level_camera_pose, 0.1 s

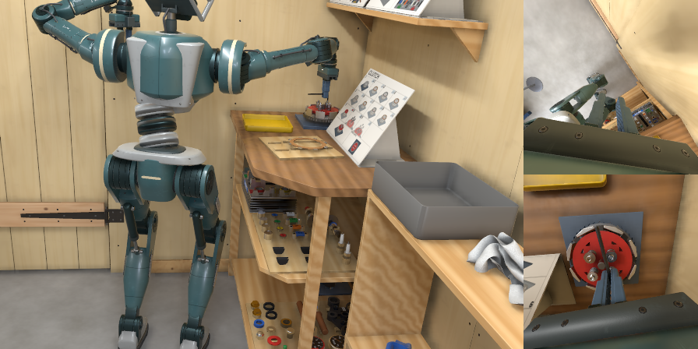R 301 426 2152, 1 100 0, -28 0 96, 4. L -516 270 2045, 0 100 0, 66 0 75, 20. Base. Camera 1388, 3 35 94, 100 -7 0
R575606788501600500472500596004 L371568761500600500566500575020 B500500500

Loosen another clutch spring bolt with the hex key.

R576607787501600500437501578000
